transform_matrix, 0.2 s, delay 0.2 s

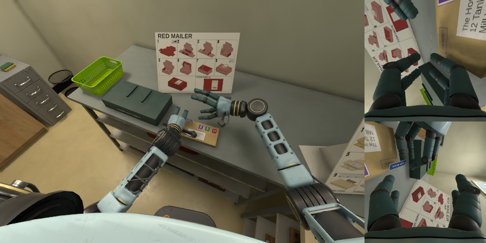R 548 17 929, 19 94 -28, -2 28 96, 112, tips 19 -67 131, 19 66 131, -19 66 131, -19 -66 131. L 526 96 867, 89 -1 -45, -44 25 -86, 18, tips 19 17 132, 19 -17 131, -19 -17 131, -19 17 131. Base. Head 10 54. Camera 125 13 1394, 57 10 -81, 18 -98 0
right matrix: -0.981 -0.022 0.194 0.548 0.180 0.285 0.942 0.017 -0.076 0.958 -0.275 0.929; gripper: 0.112; thumb: 0.019 -0.067 0.131; index: 0.019 0.066 0.131; middle: -0.019 0.066 0.131; ring: -0.019 -0.066 0.131
left matrix: -0.125 -0.438 0.890 0.526 -0.968 0.249 -0.014 0.096 -0.215 -0.864 -0.455 0.867; gripper: 0.018; thumb: 0.019 0.017 0.132; index: 0.019 -0.017 0.131; middle: -0.019 -0.017 0.131; ring: -0.019 0.017 0.131
base: 0.000 0.000 0.000
head: 0.181 0.949

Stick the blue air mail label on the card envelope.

right matrix: -0.981 -0.022 0.194 0.542 0.179 0.286 0.941 0.050 -0.076 0.958 -0.277 0.914
left matrix: -0.053 -0.459 0.887 0.524 -0.984 0.176 0.032 0.093 -0.170 -0.871 -0.461 0.850; thumb: 0.019 0.016 0.131
